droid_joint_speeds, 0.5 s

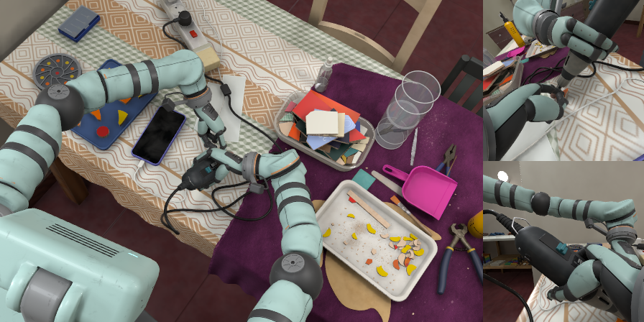R joints 92 13 -99 39 -21 83 98, 481 127 76, -75 35 -57, 22 93 29, 14, tips 10 14 106, 16 45 102, 4 35 93. L joints 77 46 -69 54 147 -87 -26, 577 182 15, -39 -2 -92, -29 95 10, 0, tips 27 -65 79, 24 -92 102, 4 -33 54. Torso joints 171. Base. Camera 126 -202 1155, 38 23 -90, 63 -77 7

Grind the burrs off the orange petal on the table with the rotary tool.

[0.00, 0.00, 0.00, 0.00, 0.00, 0.00, 0.00, 1.00, 0.000, 0.000, 0.000, 0.000, 0.000, 0.000, 0.000, 0.000, 0.000, 0.00, 0.00, 0.00, 0.00, 0.00, 0.00, 0.00, 1.00, 0.000, 0.000, 0.000, 0.000, 0.000, 0.000, 0.000, 0.000, 0.000, 0.000, 0.000, 0.000, 0.000]
